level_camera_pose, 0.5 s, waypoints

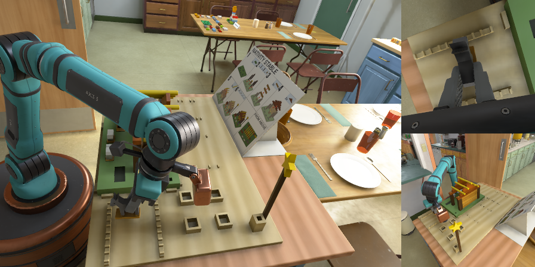R -93 521 388, -37 93 -5, -11 1 99, 17. Base. Camera 1530, 8 60 80, 99 -14 0
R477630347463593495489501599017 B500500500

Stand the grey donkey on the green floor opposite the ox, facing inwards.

R468620361478596520564498577000
